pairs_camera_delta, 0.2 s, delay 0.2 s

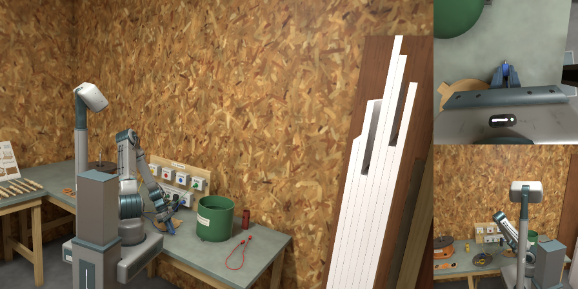R -253 487 1737, 39 92 1, -38 18 -91, 14. Base. Camera 892, 8 -97 -22

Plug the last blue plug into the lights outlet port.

position x=+1 y=-83 z=+10 rotation rx=+0.7 ry=-11.0 rz=-1.9 grip=-14 | base forward=+0 left=+0 turn_left=+0.0
